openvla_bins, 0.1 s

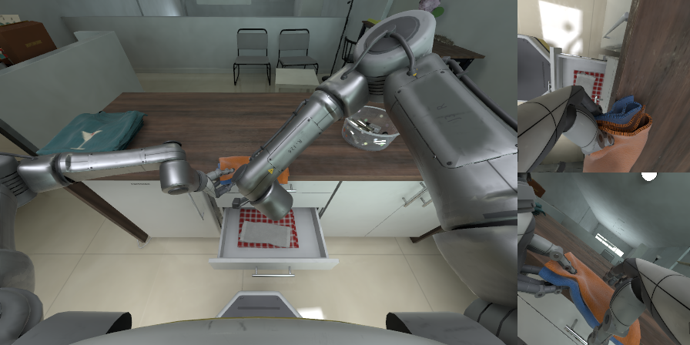R -11 13 621, -6 25 97, -12 -96 24, 99, tips 9 -6 133, 24 109 135, 7 109 135, -11 109 132. L -109 10 665, 68 -39 63, 15 -76 -63, 9, tips 15 -30 135, 26 -54 136, 6 -56 137, -11 -53 131. Base. Head 0 49. Camera 1379, 0 -66 -75

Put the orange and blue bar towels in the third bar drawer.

131 129 121 122 133 133 244 128 128 128 128 128 128 128 128 128 128 128 128 128 128 128 128 128 128 1 128 128 128 128 128 128 128 128 128 128 128 128 128 128 128 128 128
